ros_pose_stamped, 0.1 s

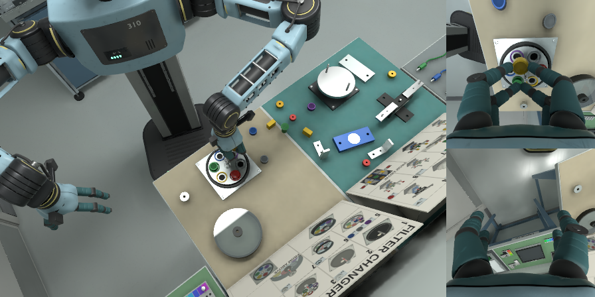R 527 -214 234, 0 0 -100, 0 100 0, 112, tips 19 -66 131, 19 66 131, -19 66 131, -19 -66 131. L 426 181 99, -1 0 -100, 95 32 -1, 20, tips 19 18 130, 19 -19 131, -19 -6 127, -19 6 127. Base. Camera 827 139 995, -41 3 -91, 28 96 -10
right_pose: {position: {x: 0.5274, y: -0.2142, z: 0.2340}, orientation: {x: 0.000, y: -1.000, z: 0.001, w: 0.001}}
right_gripper: {position: 0.1117}
right_thumb: {thumb_x: 0.0186, thumb_y: -0.0659, thumb_z: 0.1312}
right_index: {index_x: 0.0186, index_y: 0.0657, index_z: 0.1312}
right_middle: {middle_x: -0.0186, middle_y: 0.0657, middle_z: 0.1312}
right_ring: {ring_x: -0.0186, ring_y: -0.0657, ring_z: 0.1312}
left_pose: {position: {x: 0.4260, y: 0.1813, z: 0.0991}, orientation: {x: -0.584, y: -0.812, z: 0.001, w: 0.004}}
left_gripper: {position: 0.0201}
left_thumb: {thumb_x: 0.0190, thumb_y: 0.0177, thumb_z: 0.1302}
left_index: {index_x: 0.0186, index_y: -0.0186, index_z: 0.1307}
left_middle: {middle_x: -0.0186, middle_y: -0.0064, middle_z: 0.1266}
left_ring: {ring_x: -0.0186, ring_y: 0.0064, ring_z: 0.1266}
base: {forward: 0.0000, left: 0.0000, turn_left: 0.000}

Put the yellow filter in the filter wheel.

right_pose: {position: {x: 0.5275, y: -0.2145, z: 0.2340}, orientation: {x: 0.000, y: -1.000, z: 0.000, w: 0.001}}
left_pose: {position: {x: 0.4697, y: 0.1419, z: 0.0965}, orientation: {x: -0.450, y: -0.893, z: -0.002, w: 0.001}}
left_gripper: {position: 0.0056}
left_thumb: {thumb_x: 0.0190, thumb_y: 0.0072, thumb_z: 0.1265}
left_index: {index_x: 0.0186, index_y: -0.0016, index_z: 0.1246}
left_middle: {middle_x: -0.0186, middle_y: -0.0023, middle_z: 0.1249}
left_ring: {ring_x: -0.0186, ring_y: 0.0023, ring_z: 0.1249}
base: {forward: 0.0000, left: 0.0001, turn_left: 0.000}
